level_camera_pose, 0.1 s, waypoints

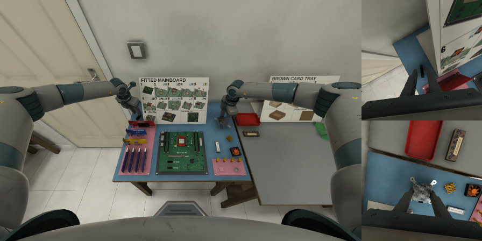R 273 673 519, 1 100 1, 10 1 -99, 56. L -295 666 584, 7 98 20, 94 0 -35, 29. Base. Head 0 52. Camera 723, 0 79 61, 100 0 0
R568668380501600501510501401056 L426667396507598520594500465029 B500500500 E500500

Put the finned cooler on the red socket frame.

R551663366500600500547500412046 L426667396506598519594501466029 E502497
